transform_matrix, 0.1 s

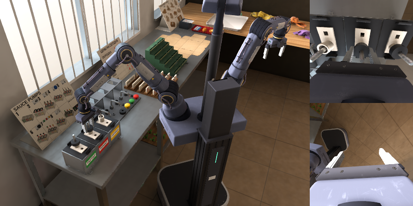R 182 -566 377, 0 0 -100, 0 -100 0, 110. L 82 667 170, 0 -1 -100, -68 73 0, 45. Base. Camera -1102 655 1232, 75 -24 -62, -30 -95 0
right matrix: 1.000 0.000 -0.001 0.182 0.000 -1.000 0.001 -0.566 -0.001 -0.001 -1.000 0.377; gripper: 0.110
left matrix: -0.734 -0.679 -0.003 0.082 -0.679 0.734 -0.007 0.667 0.007 -0.002 -1.000 0.170; gripper: 0.045
base: 0.000 0.000 0.000

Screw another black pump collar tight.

left matrix: -0.967 -0.254 0.002 0.082 -0.254 0.967 -0.006 0.667 0.000 -0.007 -1.000 0.169; gripper: 0.032
